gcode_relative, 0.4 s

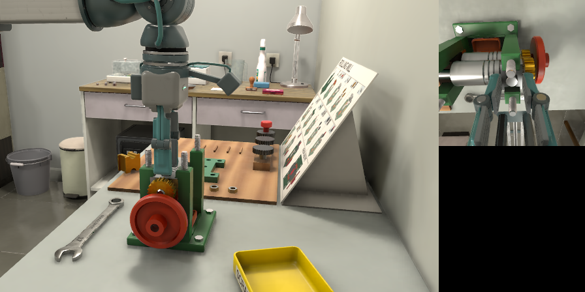R 777 -3 142, 0 0 -100, 0 -100 0, 27. Base. Camera 931 -569 336, -13 95 -28, 99 14 3

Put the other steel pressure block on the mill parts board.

G91 G1 X-0.6 Y0.0 Z-0.6 A0.0 B0.0 C0.0 S0.0
